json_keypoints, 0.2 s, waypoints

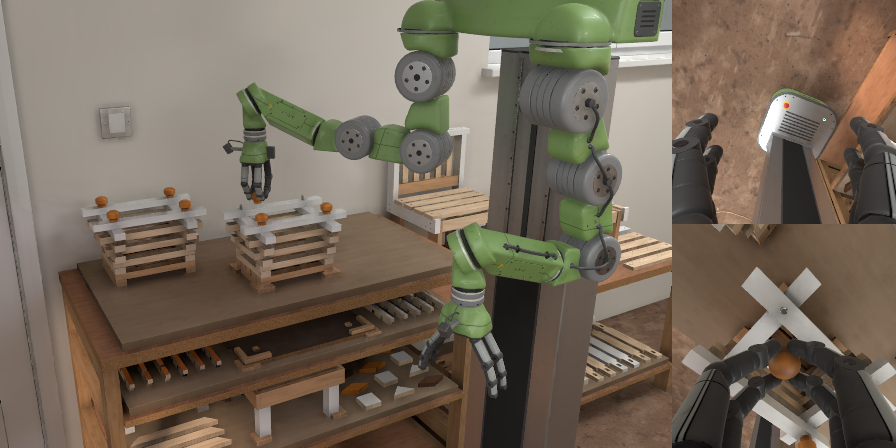R 331 -585 248, 0 0 -100, -71 -71 0, 5, tips 19 -10 146, 18 11 146, -18 12 146, -18 -10 146. L 264 190 89, 0 0 -100, 34 -94 0, 126, tips 18 74 147, 18 -74 147, -18 -74 147, -18 74 147. Base. Camera 1039 1027 770, -48 -81 -33, -86 51 1
{"right": {"points": [331.5, -584.7, 368.2, 339.7, -575.9, 248.2, 322.3, -593.2, 248.2], "thumb": [18.8, -9.7, 146.0], "index": [18.4, 10.8, 145.5], "middle": [-18.4, 11.7, 145.5], "ring": [-18.4, -9.9, 145.8]}, "left": {"points": [264.3, 189.8, 208.9, 289.4, 121.4, 88.8, 239.0, 258.5, 89.0], "thumb": [18.4, 74.0, 146.6], "index": [18.4, -74.1, 146.5], "middle": [-18.4, -74.1, 146.5], "ring": [-18.4, 74.1, 146.5]}, "base": [0.0, 0.0, 0.000]}

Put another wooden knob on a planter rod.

{"right": {"points": [331.6, -584.8, 368.2, 338.2, -577.6, 248.2, 324.0, -591.7, 248.2], "thumb": [17.4, -2.4, 142.9], "index": [21.4, -0.1, 140.7], "middle": [-16.4, 1.7, 141.5], "ring": [-16.4, 0.1, 141.2]}, "left": {"points": [264.4, 190.1, 208.9, 289.0, 121.1, 89.1, 239.5, 258.5, 88.8]}, "base": [-0.1, 0.0, -0.001]}
